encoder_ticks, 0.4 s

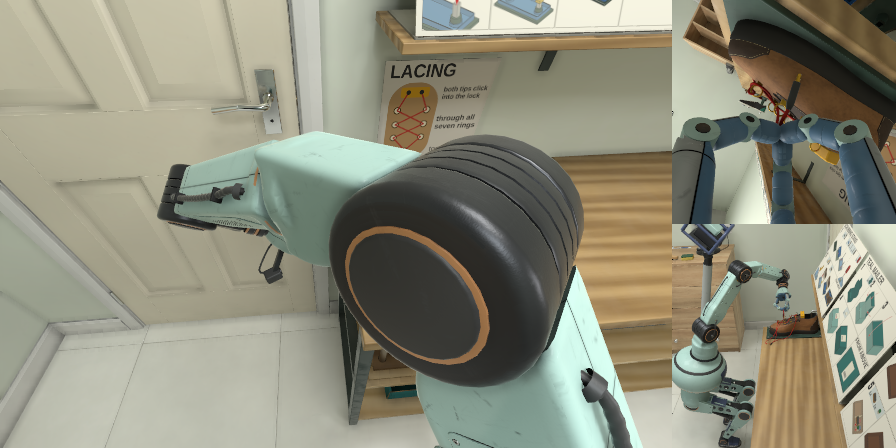R joints -44 25 85 -52 109 52, 417 145 928, 5 -89 -46, 100 3 3, 0, tips 0 -12 132, 5 1 134, -6 2 133. Torso joints 60. Base. Head -5 46. Camera 91 203 1305, 70 -6 -72, -8 -100 0
1550,2332,3016,1458,3286,2640,0,0,-12,132,5,1,134,-6,2,133,60,0,0,2048,1994,2569

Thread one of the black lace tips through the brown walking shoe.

1556,2288,3023,1484,3230,2611,0,0,-10,131,-1,-1,130,-1,1,130,60,0,0,2048,1993,2569
